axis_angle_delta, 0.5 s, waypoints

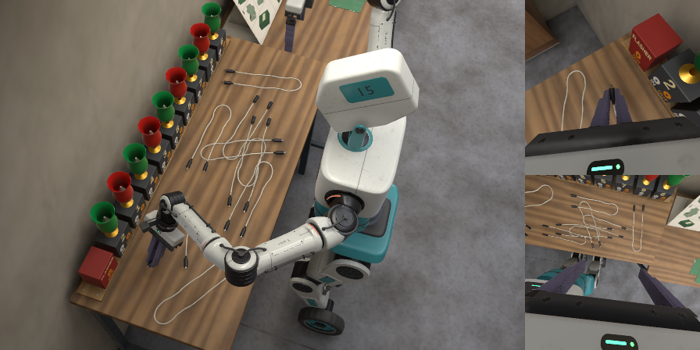R 335 -286 485, 0 0 -100, 0 -100 0, 128. L 572 421 92, 20 43 -88, 91 -42 0, 12. Base. Camera 103 968 1804, 12 -48 -87, -96 -29 3

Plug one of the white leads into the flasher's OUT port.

right position: 0.0 0.0 0.0; rotation: -0.88 -0.38 0.29 0.1
left position: 3.4 4.0 -0.3; rotation: 0.00 0.00 -1.00 39.1; gripper: 0.0
base: 0.0 0.0 0.0
